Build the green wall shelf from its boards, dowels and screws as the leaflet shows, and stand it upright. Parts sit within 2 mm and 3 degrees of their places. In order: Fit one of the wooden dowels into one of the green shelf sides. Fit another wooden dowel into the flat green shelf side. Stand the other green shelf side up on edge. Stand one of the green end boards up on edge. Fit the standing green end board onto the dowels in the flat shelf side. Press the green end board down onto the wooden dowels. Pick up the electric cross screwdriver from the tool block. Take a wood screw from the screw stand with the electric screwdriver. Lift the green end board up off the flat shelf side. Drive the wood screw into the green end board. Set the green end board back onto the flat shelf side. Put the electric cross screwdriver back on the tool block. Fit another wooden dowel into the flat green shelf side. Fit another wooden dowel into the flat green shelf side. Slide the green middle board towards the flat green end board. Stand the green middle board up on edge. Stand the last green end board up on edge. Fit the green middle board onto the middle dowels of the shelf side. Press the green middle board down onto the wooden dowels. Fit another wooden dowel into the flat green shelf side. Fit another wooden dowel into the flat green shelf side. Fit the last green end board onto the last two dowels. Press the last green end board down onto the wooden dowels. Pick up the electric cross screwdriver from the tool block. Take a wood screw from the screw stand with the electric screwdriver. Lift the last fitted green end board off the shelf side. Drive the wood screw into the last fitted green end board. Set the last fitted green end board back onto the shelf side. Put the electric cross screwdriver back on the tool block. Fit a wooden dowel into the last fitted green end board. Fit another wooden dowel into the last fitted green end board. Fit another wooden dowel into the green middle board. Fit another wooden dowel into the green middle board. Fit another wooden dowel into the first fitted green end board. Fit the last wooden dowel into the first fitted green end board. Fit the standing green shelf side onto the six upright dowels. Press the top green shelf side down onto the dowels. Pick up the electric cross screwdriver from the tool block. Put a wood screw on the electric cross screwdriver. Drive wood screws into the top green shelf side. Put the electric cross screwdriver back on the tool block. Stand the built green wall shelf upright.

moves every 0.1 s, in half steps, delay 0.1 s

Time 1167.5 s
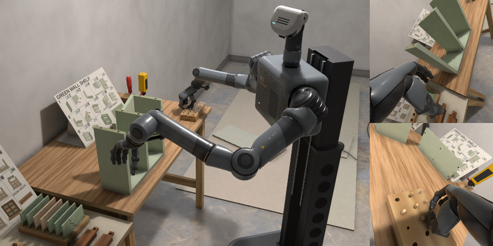C529 R503764767500600500402500480000t516536607i525554608m506544566r487541558e588702714 L445712557484598487556498417070t517497624i527410625m506410625r484410621e546687516

Rt503508496m500501498r500501499
hold
R500496500t503511495i499490494r500502499
R500488500t503513494i499489493
R500482500i499488493
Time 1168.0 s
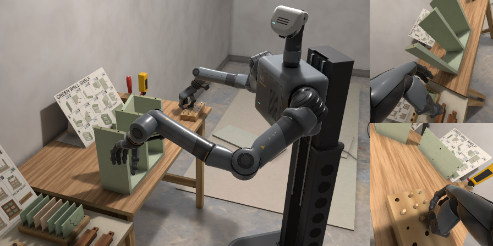C529 R503763767500600500402500480000t516536607i525554608m506545564r486543556e589701714 L445712557484598487556498417070t517497624i527410625m506410625r484410621e546687516

R503480499
R501476498i499487492
R500468500
R496460495
R492458483
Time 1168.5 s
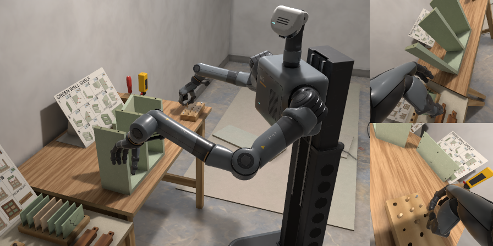C529 R503755766500600500402500480000t516536607i525554609m506545564r486543556e591700715 L445712557484598487556498417070t517497624i527410625m506410625r484410621e546687517

R485454466
R474446446
R467438432
R465436423
R466434422
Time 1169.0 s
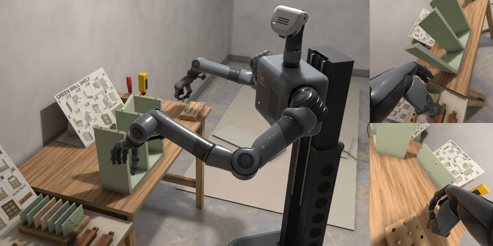C529 R495740752500600500402500480000t516536607i525554609m506545564r486543556e595699715 L445712557484598487556498417070t517497624i527410625m506410625r484410621e546687517

R465434423500498500500
R462434424
R462432424t504514493
R463432422
R463432422
